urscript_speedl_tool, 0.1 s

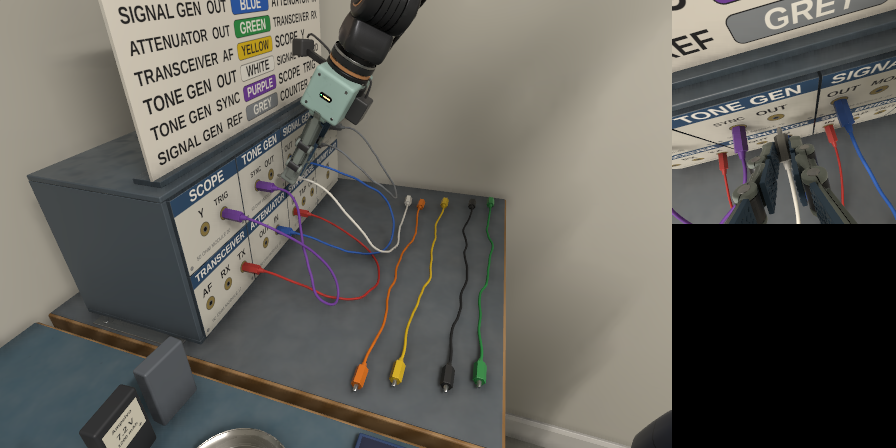R -73 259 613, -48 86 18, 34 0 94, 14. Camera 440, -1 51 86, 100 3 0

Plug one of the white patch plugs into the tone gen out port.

speedl(in_tool([0.029, -0.002, 0.017, -0.05, 0.03, 0.03]), a=5)
rq_move(255)
